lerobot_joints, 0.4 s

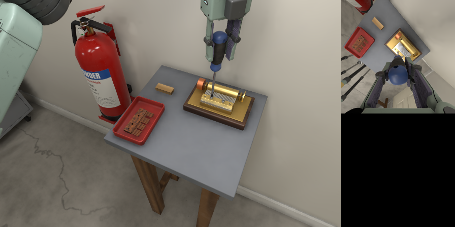R joints 14 117 86 72 65 102 -112, 560 -462 225, 0 0 -100, 38 -92 0, 32. Torso joints 616. Base. Camera 116 -397 547, 62 8 -78, 7 -100 -5
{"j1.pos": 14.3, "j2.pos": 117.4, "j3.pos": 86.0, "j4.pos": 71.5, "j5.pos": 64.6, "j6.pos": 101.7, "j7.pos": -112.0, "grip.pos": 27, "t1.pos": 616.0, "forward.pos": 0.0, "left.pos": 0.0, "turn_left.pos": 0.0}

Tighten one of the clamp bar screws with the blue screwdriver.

{"j1.pos": 14.5, "j2.pos": 112.9, "j3.pos": 80.1, "j4.pos": 72.5, "j5.pos": 70.3, "j6.pos": 105.5, "j7.pos": -60.0, "grip.pos": 20, "t1.pos": 615.4, "forward.pos": 0.0, "left.pos": 0.0, "turn_left.pos": 0.0}
